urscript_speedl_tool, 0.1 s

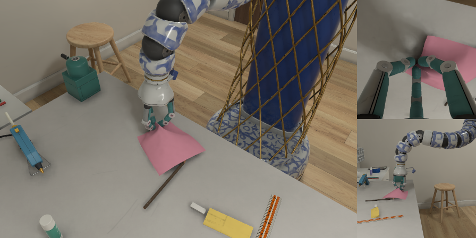R -63 590 595, -7 100 -4, 51 0 -86, 8, tips 0 -11 146, 11 6 145, -10 6 145. Camera 618, 0 69 72, 100 -1 0

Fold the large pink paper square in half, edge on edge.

speedl(in_tool([0.000, 0.006, -0.013, 0.00, 0.00, 0.00]), a=5)
rq_move(247)
set_thumb([0.000, 0.044, -0.014])
set_index([-0.042, -0.029, -0.017])
set_middle([0.053, -0.019, -0.017])
